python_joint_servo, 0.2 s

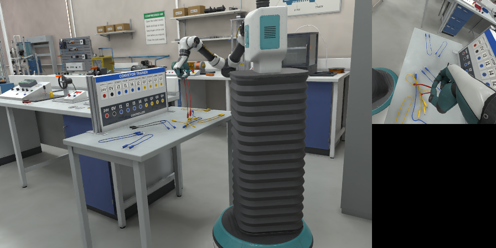R joints 14 44 127 65 -105 7, 383 -288 1057, -28 0 -96, 82 51 -24, 0, tips 18 37 107, 19 50 108, 6 45 63, -10 43 56, -22 41 51. Torso joints 432. Base. Camera 424 1598 1256, -1 -97 -25, -100 3 -6
arm.servo_j([0.253, 0.762, 2.211, 1.141, -1.829, 0.121])
arm.gripper.move(0.000)
arm.move_thumb(0.018, 0.037, 0.107)
arm.move_index(0.019, 0.050, 0.108)
arm.move_middle(0.006, 0.045, 0.063)
arm.move_ring(-0.010, 0.043, 0.056)
arm.move_little(-0.022, 0.041, 0.051)
torso.move(0.432)
base.move(0.000, 0.000, 0.000)

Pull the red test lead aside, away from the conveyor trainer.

arm.servo_j([0.355, 0.780, 2.216, 1.216, -1.902, 0.179])
arm.move_thumb(0.019, 0.049, 0.100)
arm.move_index(0.021, 0.040, 0.100)
arm.move_little(-0.021, 0.041, 0.051)
